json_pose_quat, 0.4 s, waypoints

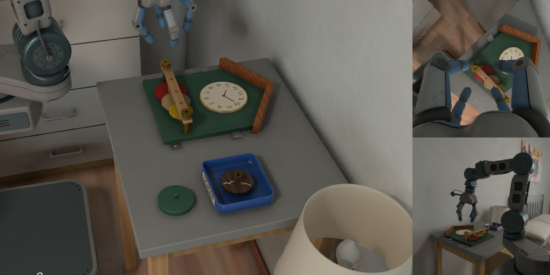R 509 -42 156, 18 -2 -98, 10 -99 3, 74, tips 0 -47 157, 47 0 157, 0 47 157, -47 0 157. Base. Camera 256 -1266 937, 21 71 -67, 97 -25 4
{"arm": {"position": [0.509, -0.042, 0.156], "rotation": [0.012, 0.994, 0.050, 0.092], "gripper": 0.074, "thumb": [0.000, -0.047, 0.157], "index": [0.047, 0.000, 0.157], "middle": [0.000, 0.047, 0.157], "ring": [-0.047, 0.000, 0.157]}, "base": [0.000, 0.000, 0.000]}

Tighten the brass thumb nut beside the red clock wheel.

{"arm": {"position": [0.519, -0.042, 0.193], "rotation": [0.035, 0.971, 0.050, 0.231]}}
